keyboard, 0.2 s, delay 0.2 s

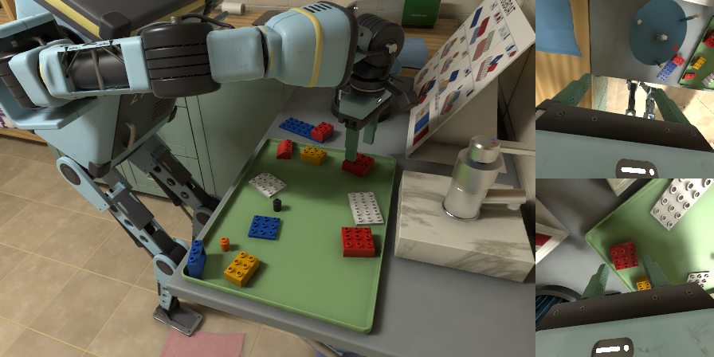R 162 416 601, 0 100 1, -65 1 -76, 60. L 168 175 956, 0 100 0, -41 0 -91, 110. Camera 475, -3 63 77, 100 5 0

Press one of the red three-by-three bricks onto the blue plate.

R> f1
